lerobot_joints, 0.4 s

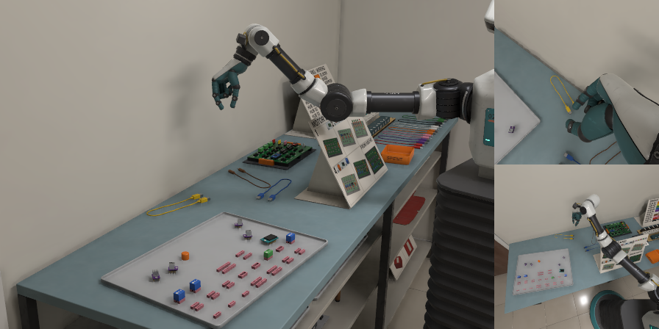R joints 82 52 55 20 -104 30, 476 -679 325, 20 31 -93, 50 -85 -18, 9, tips 15 29 124, 15 64 126, 6 43 74, -10 40 66, -22 39 59. Torso joints 280. Base. Camera 1717 586 722, -69 -65 -31, -69 72 0
{"j1.pos": 82.2, "j2.pos": 52.2, "j3.pos": 54.6, "j4.pos": 20.3, "j5.pos": -104.0, "j6.pos": 29.6, "grip.pos": 10, "thumb_x.pos": 14.7, "thumb_y.pos": 29.4, "thumb_z.pos": 124.2, "index_x.pos": 15.0, "index_y.pos": 64.1, "index_z.pos": 125.9, "middle_x.pos": 6.2, "middle_y.pos": 43.4, "middle_z.pos": 74.0, "ring_x.pos": -9.9, "ring_y.pos": 40.3, "ring_z.pos": 66.0, "little_x.pos": -21.7, "little_y.pos": 39.5, "little_z.pos": 59.4, "t1.pos": 280.3, "forward.pos": 0.0, "left.pos": 0.0, "turn_left.pos": 0.0}

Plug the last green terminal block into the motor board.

{"j1.pos": 74.0, "j2.pos": 40.2, "j3.pos": 60.0, "j4.pos": 7.4, "j5.pos": -102.8, "j6.pos": 41.0, "grip.pos": 9, "thumb_x.pos": 14.9, "thumb_y.pos": 29.9, "thumb_z.pos": 124.2, "index_x.pos": 14.8, "index_y.pos": 63.9, "index_z.pos": 125.8, "middle_x.pos": 5.8, "middle_y.pos": 43.6, "middle_z.pos": 73.5, "ring_x.pos": -10.0, "ring_y.pos": 39.7, "ring_z.pos": 65.4, "little_x.pos": -21.5, "little_y.pos": 39.5, "little_z.pos": 59.1, "t1.pos": 280.3, "forward.pos": 0.0, "left.pos": 0.0, "turn_left.pos": 0.0}
